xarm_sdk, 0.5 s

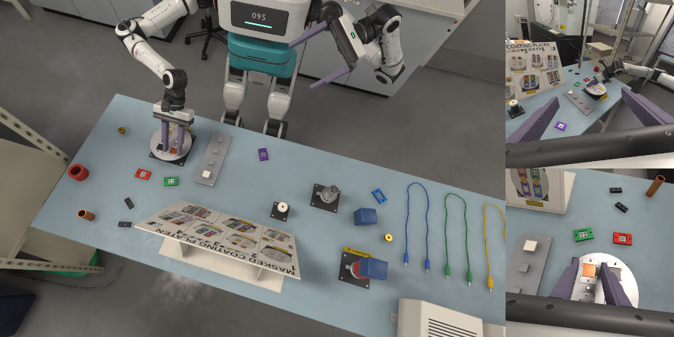R 609 -208 57, 57 -3 -82, -6 -100 0, 43. L 368 183 339, 53 -77 -35, -70 -64 33, 128. Base. Camera 982 147 910, -40 -5 -92, -23 97 4
right.set_servo_cartesian([608.7, -208.4, 56.7, 180.0, -35.1, -3.4])
right.set_gripper_position(283)
left.set_servo_cartesian([367.6, 183.2, 339.4, 137.1, -61.2, -8.6])
left.set_gripper_position(850)
base.move(0.0, 0.0, 0.0)

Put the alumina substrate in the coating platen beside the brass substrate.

right.set_servo_cartesian([614.1, -195.6, 85.6, 180.0, -35.0, -3.3])
left.set_servo_cartesian([367.8, 183.3, 339.5, 137.2, -61.2, -8.6])
base.move(0.2, 0.0, 0.0)
